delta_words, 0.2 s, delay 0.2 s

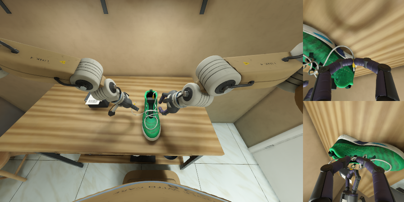R 46 394 324, -36 79 49, -3 52 -85, 13, tips 0 -15 146, 0 14 147. L -102 444 356, 27 88 39, -80 -2 60, 1, tips 0 9 130, 0 -8 131. Base. Head 0 48. Camera 520, 0 75 67, 100 0 0

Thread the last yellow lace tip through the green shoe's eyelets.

R left 41 up 11 away 1 tipaway 3 cw 2 tipright 1 open 1t500500500i500500499 L right 9 up 12 away 1 tipaway 20 cw 34 tipleft 13 close 1t500496498i500506497 B500500500 E500499
